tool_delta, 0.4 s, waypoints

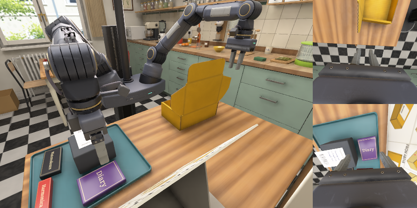R -159 290 295, 1 100 1, 50 1 -86, 91. L 363 195 702, -6 100 -4, -55 0 84, 24. Base. Camera 419, -1 49 87, 100 2 0

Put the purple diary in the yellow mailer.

R479513519500498490500 L498497497499500505500 B500500500
